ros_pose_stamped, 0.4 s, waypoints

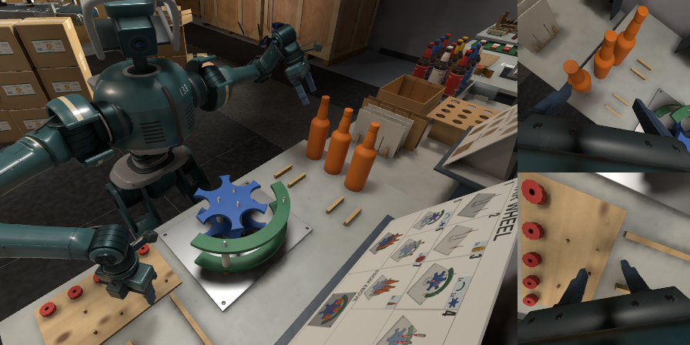R 364 -317 62, 0 0 -100, 89 47 0, 60. L 313 452 303, 50 18 -85, 35 -94 0, 110. Base. Camera 765 -373 724, -48 59 -65, 76 65 3
right_pose: {position: {x: 0.3641, y: -0.3171, z: 0.0620}, orientation: {x: -0.517, y: -0.856, z: 0.002, w: 0.001}}
right_gripper: {position: 0.0604}
left_pose: {position: {x: 0.3129, y: 0.4524, z: 0.3030}, orientation: {x: -0.946, y: -0.171, z: -0.271, w: 0.047}}
left_gripper: {position: 0.1100}
base: {forward: 0.0000, left: 0.0000, turn_left: 0.000}

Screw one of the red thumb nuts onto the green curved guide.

right_pose: {position: {x: 0.3640, y: -0.3170, z: 0.0620}, orientation: {x: -0.517, y: -0.856, z: 0.002, w: 0.001}}
left_pose: {position: {x: 0.3128, y: 0.4523, z: 0.3030}, orientation: {x: -0.946, y: -0.171, z: -0.270, w: 0.047}}
base: {forward: -0.0157, left: 0.0256, turn_left: -0.032}
